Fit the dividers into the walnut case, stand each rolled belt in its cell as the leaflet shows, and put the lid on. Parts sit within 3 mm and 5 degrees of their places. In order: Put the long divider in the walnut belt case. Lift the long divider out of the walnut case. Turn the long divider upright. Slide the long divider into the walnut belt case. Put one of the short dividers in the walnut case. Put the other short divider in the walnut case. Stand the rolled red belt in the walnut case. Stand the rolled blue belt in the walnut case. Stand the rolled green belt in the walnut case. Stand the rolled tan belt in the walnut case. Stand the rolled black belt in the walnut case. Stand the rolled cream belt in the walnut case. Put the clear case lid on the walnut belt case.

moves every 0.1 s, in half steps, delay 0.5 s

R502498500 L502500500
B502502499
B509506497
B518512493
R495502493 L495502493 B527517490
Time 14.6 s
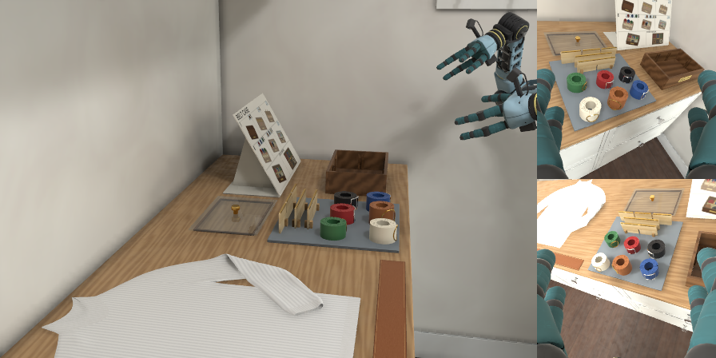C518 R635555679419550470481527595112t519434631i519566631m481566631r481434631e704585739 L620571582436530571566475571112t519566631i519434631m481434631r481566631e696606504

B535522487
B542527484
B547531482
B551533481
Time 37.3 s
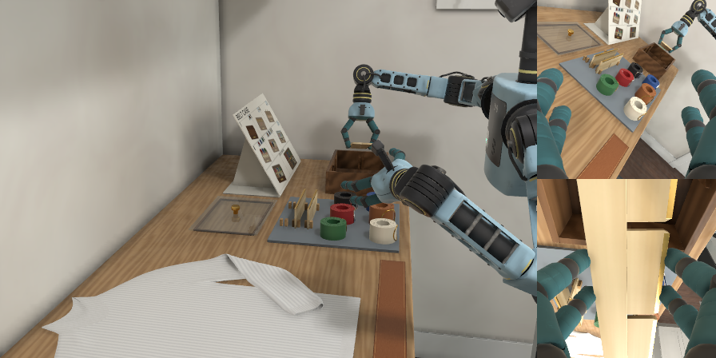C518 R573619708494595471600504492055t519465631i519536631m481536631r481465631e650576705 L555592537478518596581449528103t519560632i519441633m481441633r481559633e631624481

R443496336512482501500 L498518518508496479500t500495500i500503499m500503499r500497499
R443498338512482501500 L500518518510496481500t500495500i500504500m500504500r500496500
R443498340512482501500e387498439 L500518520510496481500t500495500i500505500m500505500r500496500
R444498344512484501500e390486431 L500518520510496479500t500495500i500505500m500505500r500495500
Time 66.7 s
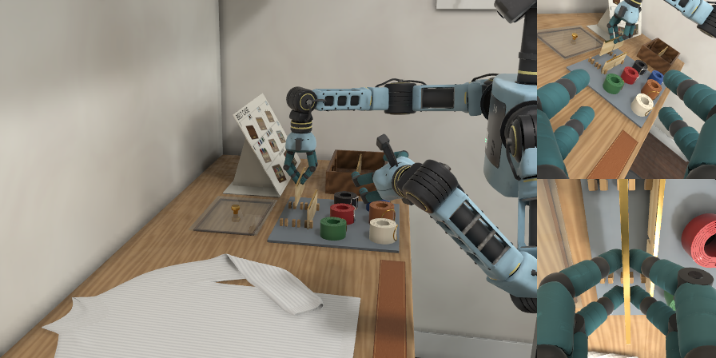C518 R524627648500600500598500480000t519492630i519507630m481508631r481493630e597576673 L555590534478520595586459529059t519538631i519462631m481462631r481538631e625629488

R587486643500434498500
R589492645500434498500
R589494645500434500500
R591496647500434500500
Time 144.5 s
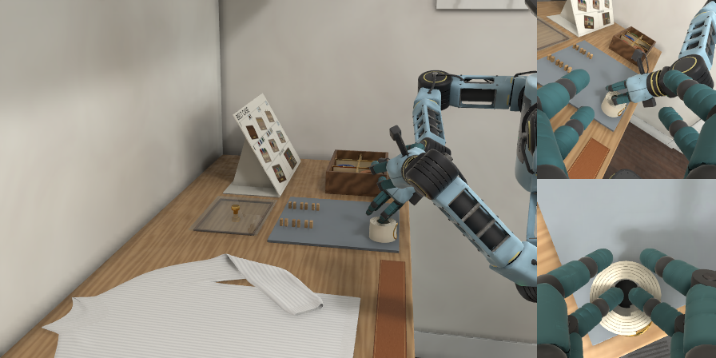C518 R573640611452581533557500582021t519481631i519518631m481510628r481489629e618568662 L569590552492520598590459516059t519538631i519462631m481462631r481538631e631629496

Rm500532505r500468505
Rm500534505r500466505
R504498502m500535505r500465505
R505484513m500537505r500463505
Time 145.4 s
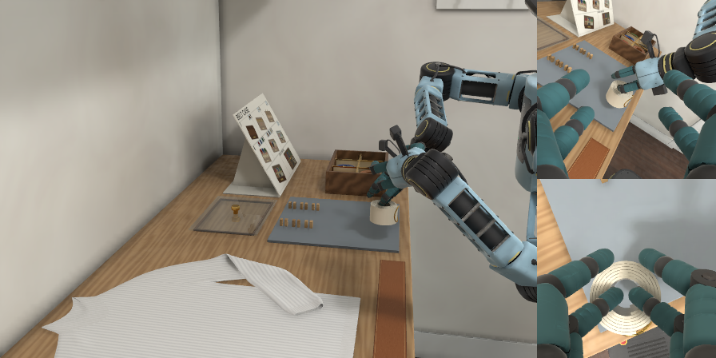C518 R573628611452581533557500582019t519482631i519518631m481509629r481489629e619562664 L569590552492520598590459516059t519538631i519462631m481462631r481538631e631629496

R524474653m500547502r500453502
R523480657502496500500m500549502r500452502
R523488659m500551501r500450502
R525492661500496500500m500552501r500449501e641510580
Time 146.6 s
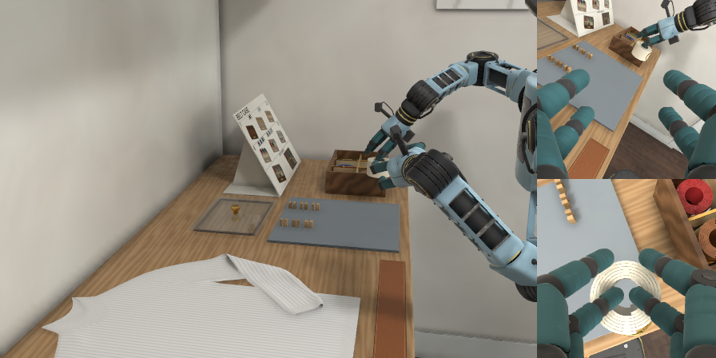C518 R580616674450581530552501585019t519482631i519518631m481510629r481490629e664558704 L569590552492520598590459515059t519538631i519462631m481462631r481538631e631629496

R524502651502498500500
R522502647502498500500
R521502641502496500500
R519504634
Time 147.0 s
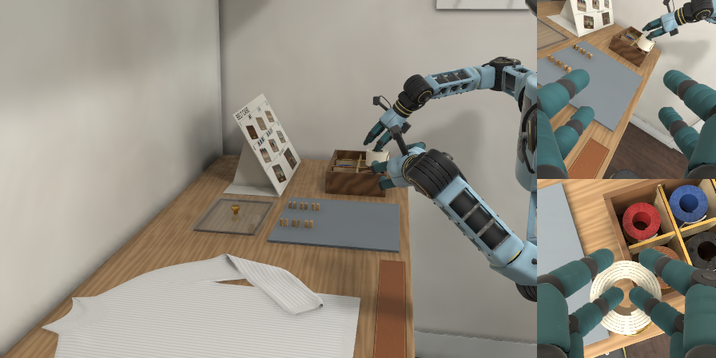C518 R583616701450581529550501587019t519482631i519518631m481510629r481490629e683564707 L569590552492520598590459516059t519538631i519462631m481462631r481538631e631629496

R518508626502496502500
R517510620e480494500
R516516608
R513524592502498500500
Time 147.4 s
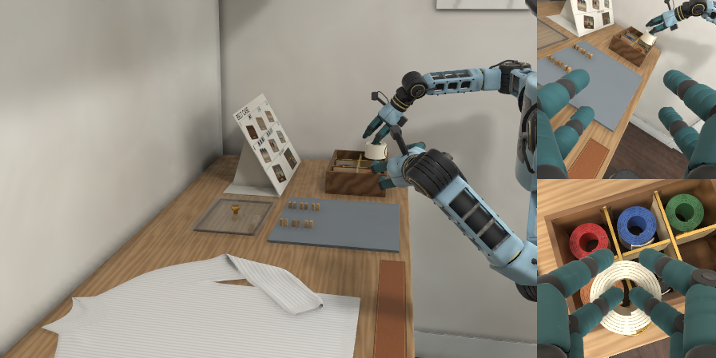C518 R586616726449582528548500588019t519482631i519518631m481510629r481490629e691566707 L569590552492520598590459516059t519538631i519462631m481462631r481538631e631629496

R510526565
R505516537
hold
hold
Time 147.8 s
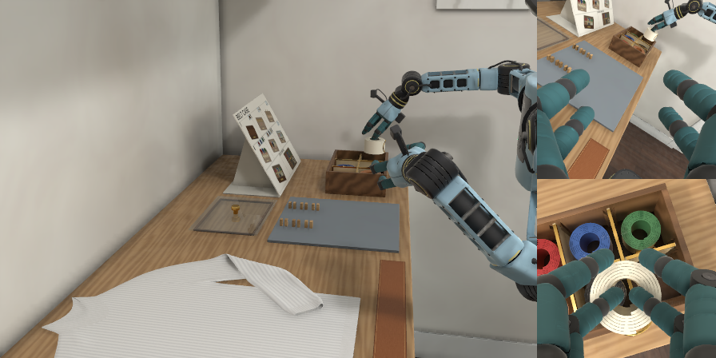C518 R589618747448581526546501589019t519482631i519518631m481510629r481490629e690567707 L569590552492520598590459516059t519538631i519462631m481462631r481538631e631628496

hold
hold
hold
hold
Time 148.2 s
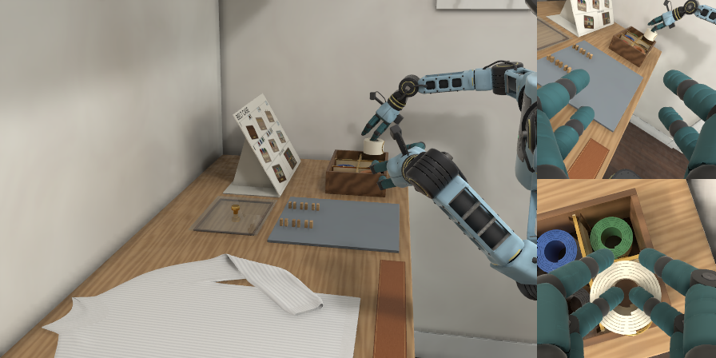C518 R590622758448581526545500589019t519482631i519518631m481510629r481490629e686566707 L569590552492520598590459516059t519538631i519462631m481462631r481538631e631628496

hold
R501496492
hold
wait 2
R502500498
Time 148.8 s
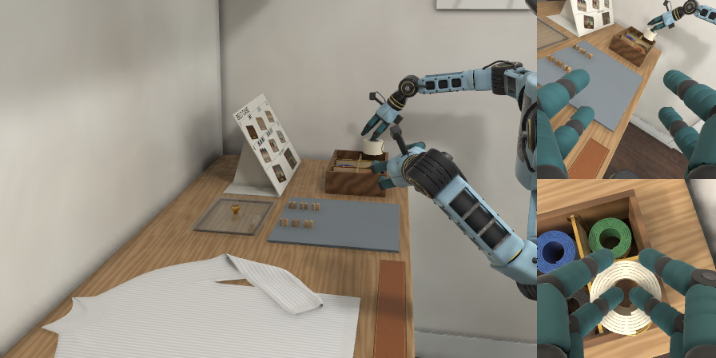C518 R590622758448581527546500589019t519482631i519518631m481510629r481490629e686566707 L569590552492520598590459516059t519538631i519462631m481462631r481538631e631628496

R502518498
R504542498
R504562496
R504574496
R504570496
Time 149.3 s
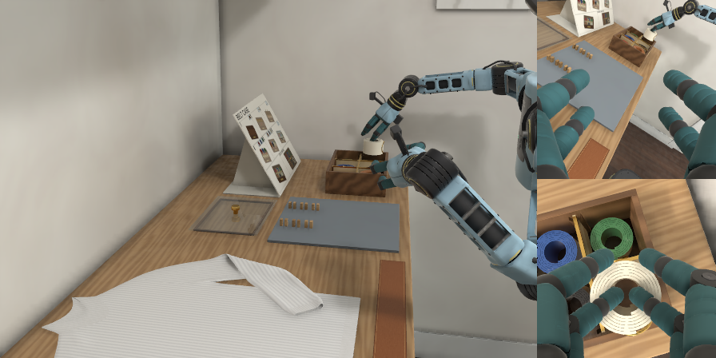C518 R590622757448581527546500589019t519482631i519518631m481510629r481490629e686566707 L569590552492520598590459516059t519538631i519462631m481462631r481538631e631628496

R504560496
R502546496
R502534496
R502520498
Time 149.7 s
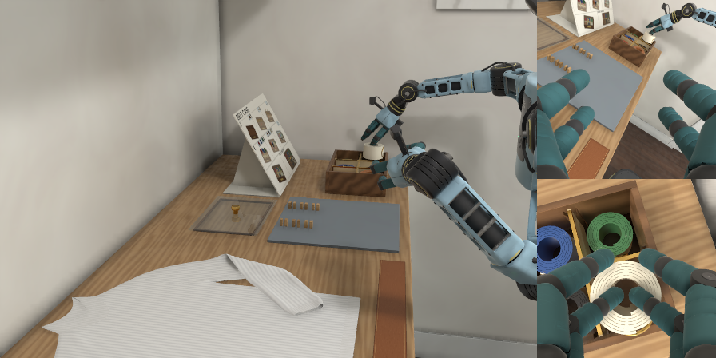C518 R590628758448581527546500589019t519482631i519518631m481510629r481490629e685567707 L569590552492520598590459516059t519538631i519462631m481462631r481538631e631628496

hold
R502502498
Rt500505500i500495500m500523507r500477507
Rm500506504r500494504
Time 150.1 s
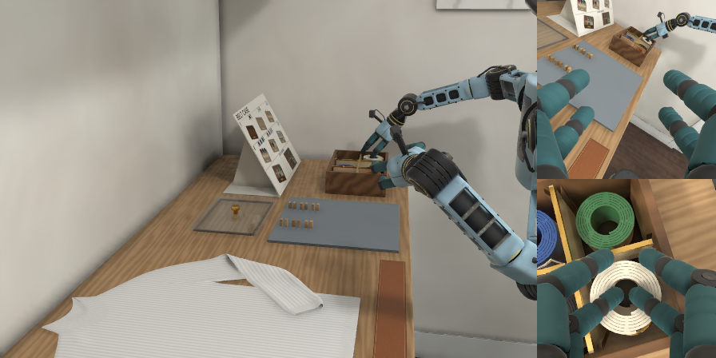C518 R590639757448581527546500589019t519482631i519518631m481510629r481490629e683570707 L569590552492520598590459516059t519538631i519462631m481462631r481538631e631628496

Rt500505500i500495500m500501503r500499503
Rt500506500i500494500m500497501r500503501
Rt500505500i500495500m500496501r500504501
Rt500506500i500494500m500495500r500505500
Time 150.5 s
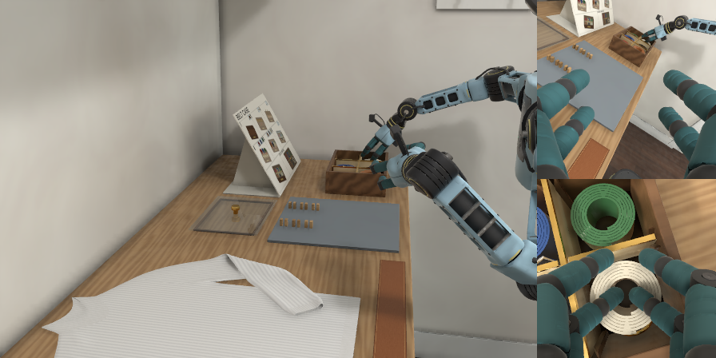C518 R590642757448581527546500589019t519482631i519518631m481510629r481490629e682571707 L569590552492520598590459516059t519538631i519462631m481462631r481538631e631628496

Rt500506500i500494500
Rt500501500i500498500
Rt500506497i500490496m500488495r500512495
Rt500508496i500488494m500486494r500513494
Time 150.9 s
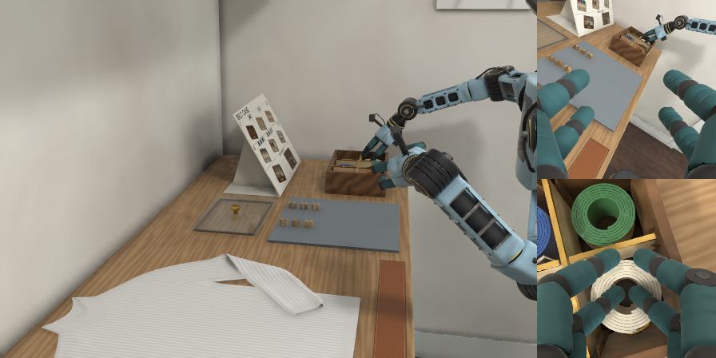C518 R591641757448581527546500589008t519488631i519513631m481509631r481491631e682570707 L569590552492520598590459516059t519538631i519462631m481462631r481538631e631628496

Rt500515493i500478488m500477487r500523487
Rt500509496i500486493m500484492r500516492
Rt500502499i500496498m500494497r500506497
R502486498m500495497
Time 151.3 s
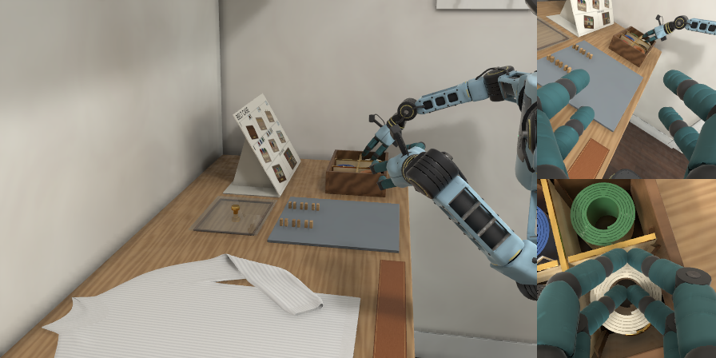C518 R591642757448581527546500589000t519493632i519508632m481507632r481493632e682571707 L569590552492520598590459516059t519538631i519462631m481462631r481538631e631628496

R502462498i500496498r500505497
R501440486t500502499
R499424466i500496498m500495497
R497430447
R496452437
R497476445r500505498
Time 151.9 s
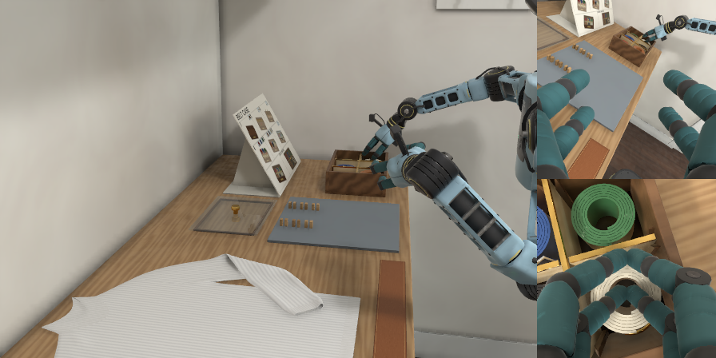C518 R591641757448581527546500589000t519494631i519507631m481506632r481494632e682570707 L569590552492520598590459516059t519538631i519462631m481462631r481538631e631628496

R497490464
Rt500502499m500495498
Rr500504498
hold
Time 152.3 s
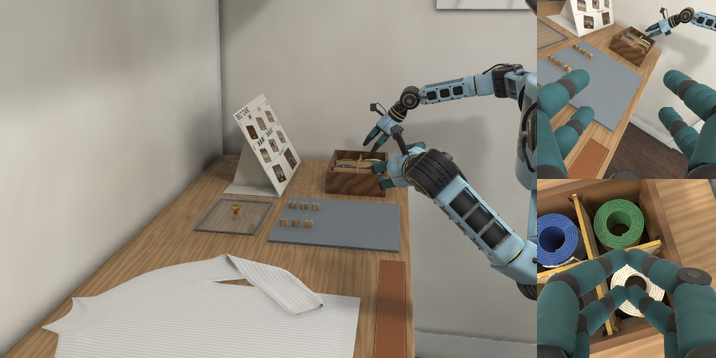C518 R590630752448581527546500589000t519494631i519507631m481506631r481494631e687568707 L569590552492520598590459516059t519538631i519462631m481462631r481538631e631628496

hold
B501501504
Rm500496498 B503506514
B507512528
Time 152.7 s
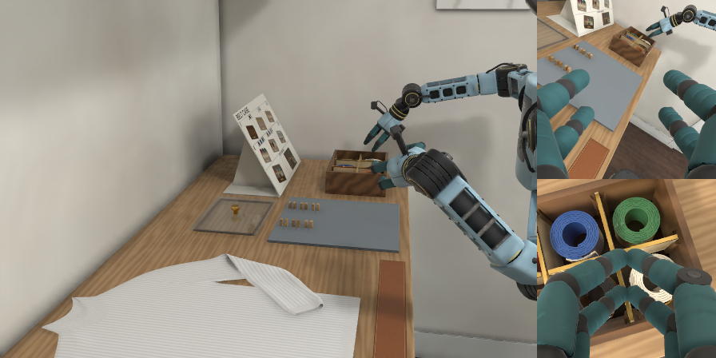C518 R590628747448581527546500589000t519494631i519507631m481506631r481494631e689568707 L569590552492520598590459516059t519538631i519462631m481462631r481538631e631628496

Ri500497498 B510518543
Rr500504498 B513523555
B515527563
Rt500501499 B516530568
B516531571
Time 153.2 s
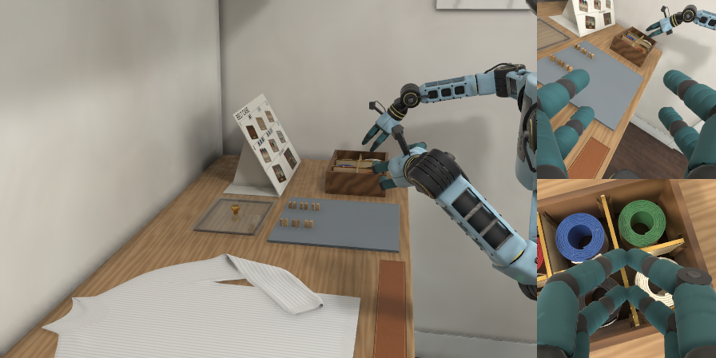C518 R587628745447581525544500590000t519494631i519507631m481506631r481494631e686568706 L569590550490520597590459517059t519538631i519462631m481462631r481538631e632628495

B515530570
Rt500502499 B514528565
Rr500503498 B513524556
B511519545
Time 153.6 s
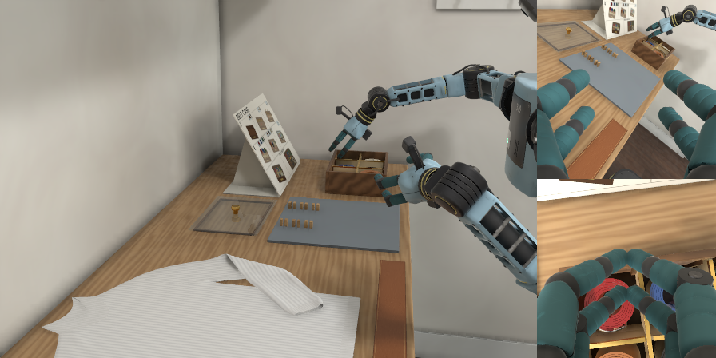C518 R552628720444581517529500596000t519494631i519507631m481507631r481494631e657568699 L566590525475520595586459531059t519538631i519462631m481462631r481538631e637628481

B508513533
B504507518
hold
Rm500497498
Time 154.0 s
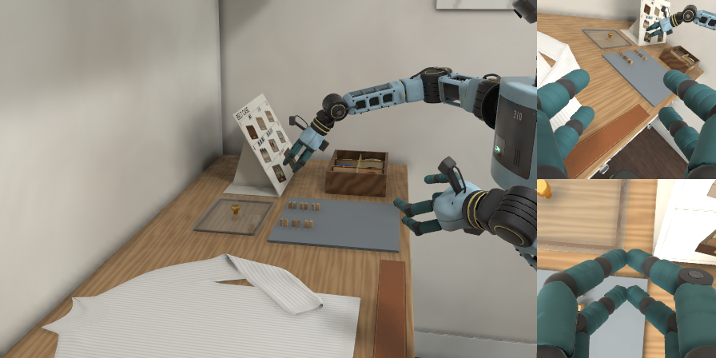C518 R515628680442581505509500600000t519494630i519507630m481507631r481494631e622568681 L569590492456520588577459548059t519538631i519462631m481462631r481538631e648628465

hold
hold
Ri500496499
hold
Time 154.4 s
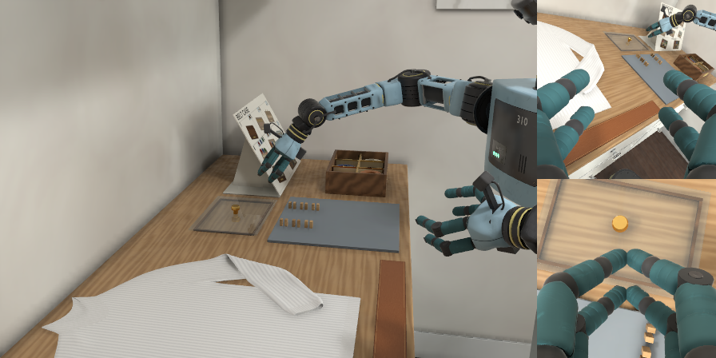C518 R499628658442581499498499600000t519494630i519507630m481506631r481493630e606568670 L573590476447520582572459556059t519538631i519462631m481462631r481538631e654628457

hold
hold
hold
hold
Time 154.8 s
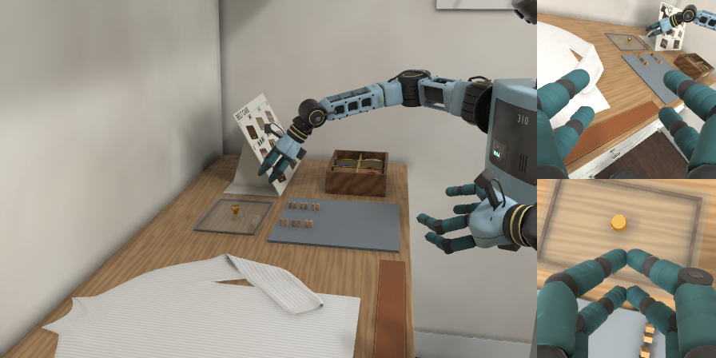C518 R500628659442581499498500600000t519494630i519507630m481507630r481493630e606568670 L573590477447520582572459556059t519538631i519462631m481462631r481538631e654628457

hold
R486506497500502500500t500501500i500497499m500498499r500502499
R472512495t500497500i500502499m500503500r500497500
R460518494500504498500t500493501i500506500m500508501r500491501
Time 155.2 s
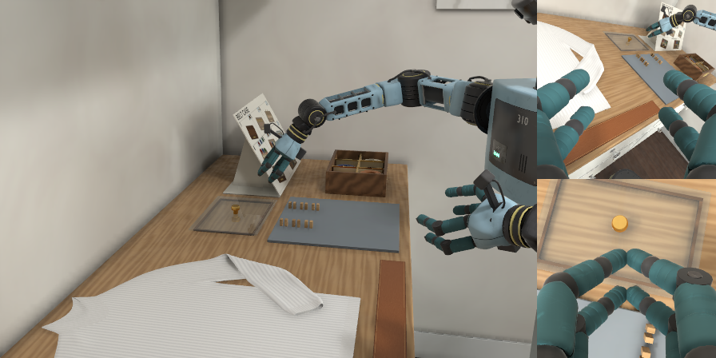C518 R500628658442581499498500600000t519494630i519507631m481507630r481493630e606568670 L573590477447520582572459556059t519538631i519462631m481462631r481538631e654628457

R454522494500504498500t500491501i500509501m500511501r500489501
R454522494500506498500t500492501i500508501
R454520494500504498500t500493500i500508500m500508500r500493500
R454520494500504498500i500505500m500504500
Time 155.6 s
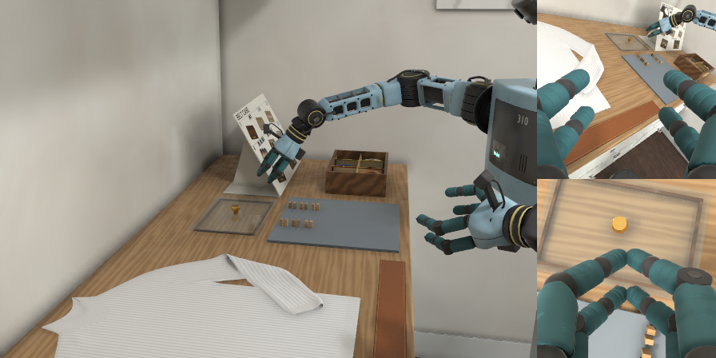C518 R498629658442581499499500600000t519494631i519507631m481507630r481493630e606568670 L573590477447520582572459556059t519538631i519462631m481462631r481538631e654628457

R454520494500504498500t500495500i500505500m500504500r500496500
R454522494502506498500t500497500
R454522494502506498500t500496500i500505500m500504500r500496500
R454526494
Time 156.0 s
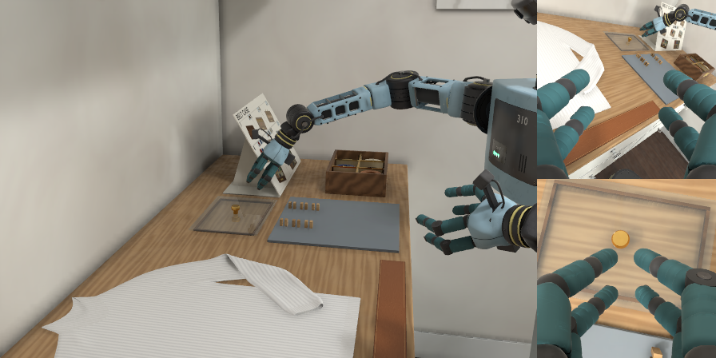C518 R491633657443582500501500600014t519484632i519515631m481517631r481483631e597568666 L573590477447520582572459556059t519538631i519462631m481462631r481538631e654628457

R454532496500504498500t500497500i500504500m500503500r500496500
R460542496500504500500m500502500r500498500
R466550495500504500500i500501500m500501500
R480538496
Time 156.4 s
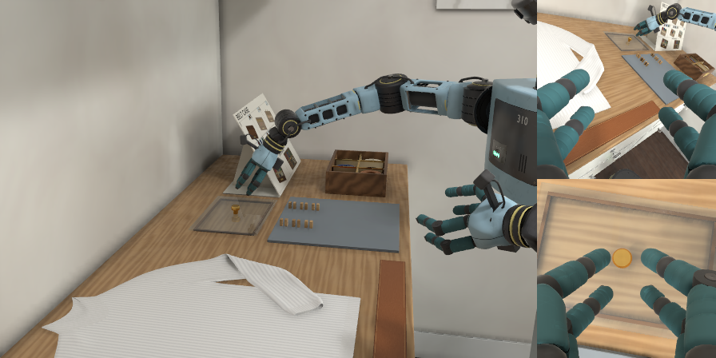C518 R483637657445583502503500600024t519479631i519520631m481521631r481479631e589570660 L573590477447520582572459556059t519538631i519462631m481462631r481538631e654628457

R492522497
hold
R502500500
hold
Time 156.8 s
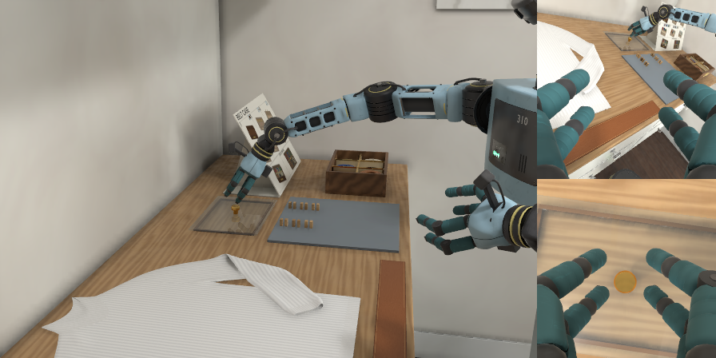C518 R476642656446584503506501600031t519476631i519524631m481524631r481476631e580574651 L573590477447520582572459556059t519538631i519462631m481462631r481538631e654628457

hold
hold
hold
hold
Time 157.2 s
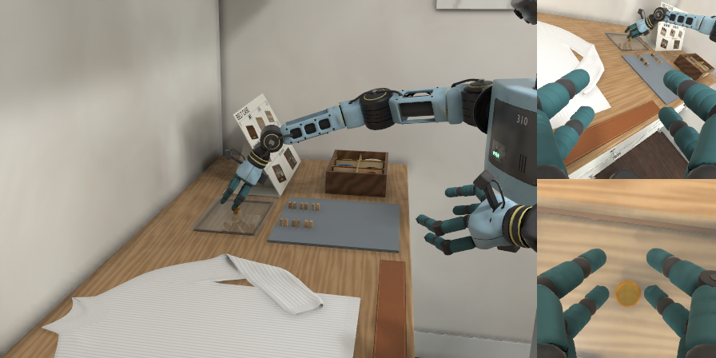C518 R473647655446584503506500600032t519476631i519524631m481524631r481476631e577578646 L573590477447520582572459556059t519538631i519462631m481462631r481538631e654628457

R504498500
hold
R504498500
R504498500
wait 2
R502506500500502500500
R502514498
R502520498
R504522498502502498500
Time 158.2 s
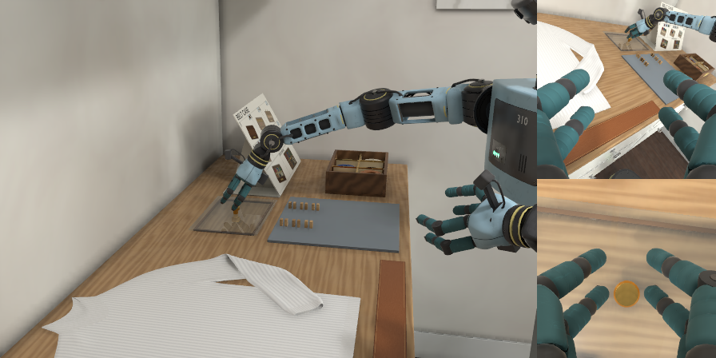C518 R473647656446584503507500600032t519476631i519524631m481524631r481476631e577578646 L573590477447520582572459556059t519538631i519462631m481462631r481538631e654628457

hold
hold
hold
Rt500506500i500495500m500495500r500505500
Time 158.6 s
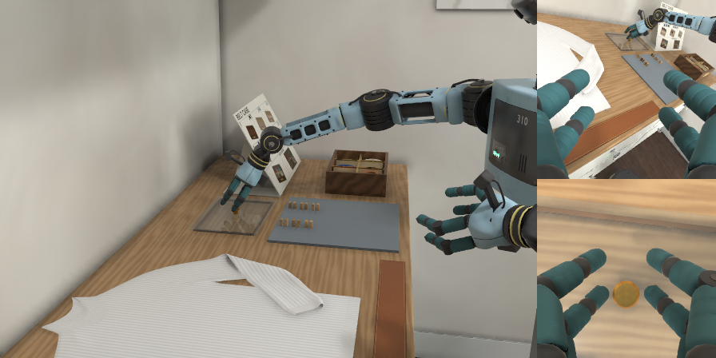C518 R473648656446584504507500600032t519476631i519524631m481524631r481476631e576579645 L573590477447520582572459556059t519538631i519462631m481462631r481538631e654628457

hold
Ri500495500m500495500r500505500
Rt500505500i500495500m500495500r500505500
Rt500501500i500499500m500499500r500501500
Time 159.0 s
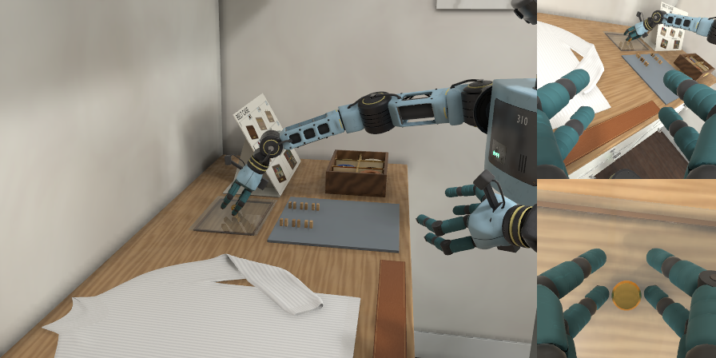C518 R474651656446584505508499600032t519476631i519524631m481524631r481476631e576580644 L573590477447520582572459556059t519538631i519462631m481462631r481538631e654628457

Rt500504498i500494498m500494498r500506498
R502498500t500506497i500490496m500490496r500511496
Rt500508497i500488495m500487495r500513495
hold
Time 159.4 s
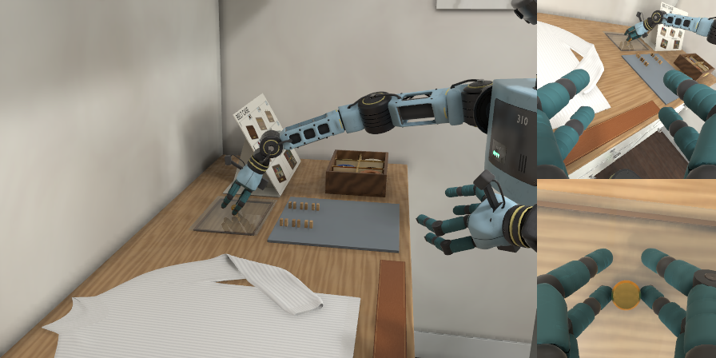C518 R474651656446584505508499600021t519482631i519519631m481519631r481480631e576580644 L573590477447520582572459556059t519538631i519462631m481462631r481538631e654628457

Rt500503499i500495498
Ri500499500
R504492498m500489496
R504484498t500499500r500511496
